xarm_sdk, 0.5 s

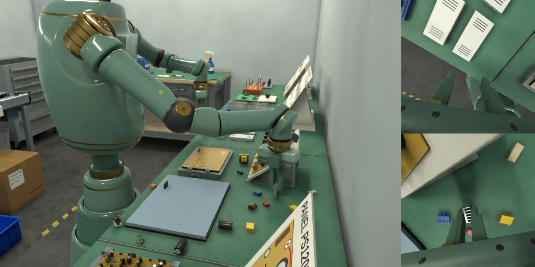R 569 -273 839, 0 0 -100, 84 -54 0, 11. L 372 289 907, 1 0 -100, 0 -100 0, 44. Base. Camera 297 -1138 1306, 5 95 -32, 100 -5 0
right.set_servo_cartesian([568.6, -273.1, 839.3, 179.8, 0.0, 57.2])
right.set_gripper_position(86)
left.set_servo_cartesian([371.9, 289.3, 906.6, -179.8, -0.5, -0.1])
left.set_gripper_position(339)
base.move(0.0, 0.0, 0.0)

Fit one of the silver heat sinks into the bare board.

right.set_servo_cartesian([536.6, -216.6, 923.3, 179.8, -0.1, 60.0])
right.set_gripper_position(56)
left.set_servo_cartesian([371.7, 289.3, 906.7, -179.8, -0.6, -0.1])
